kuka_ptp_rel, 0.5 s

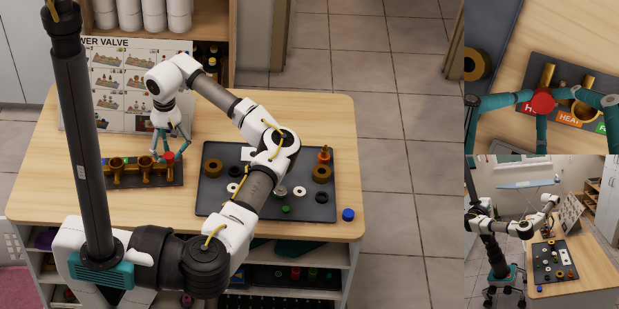R joints 91 19 -79 82 -94 100 150, 549 30 71, 0 0 -100, -5 100 0, 27, tips 0 -19 199, 18 11 199, -18 10 199. Torso joints 302. Base. Camera -690 -415 1495, 66 14 -74, 21 -98 1

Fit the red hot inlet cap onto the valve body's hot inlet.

PTP_REL {A1 -0.15, A2 -0.06, A3 0.18, A4 -0.08, A5 -0.11, A6 0.15, A7 8.32}
GRIP(26.4)
SET_thumb({thumb_x 0.0, thumb_y -14.9, thumb_z 4.7})
SET_index({index_x 20.5, index_y 9.9, index_z 7.3})
SET_middle({middle_x -19.3, middle_y 12.7, middle_z 7.4})
